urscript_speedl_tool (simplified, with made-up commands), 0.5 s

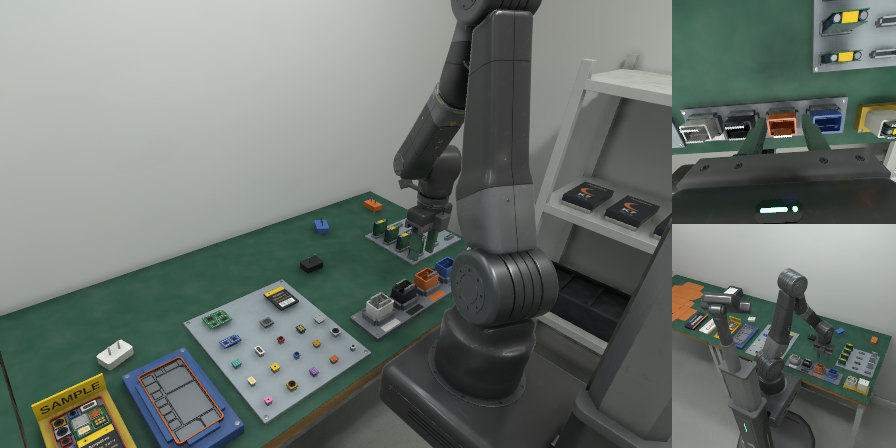R 240 542 868, -1 100 0, 74 1 67, 49. Base. Camera 643, 3 48 87, 100 -6 0

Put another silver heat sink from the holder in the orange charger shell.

speedl(in_tool([0.095, 0.203, 0.007, 0.00, 0.00, 0.00]), a=5)
rq_move(142)
set_base([0.000, 0.000, 0.000])
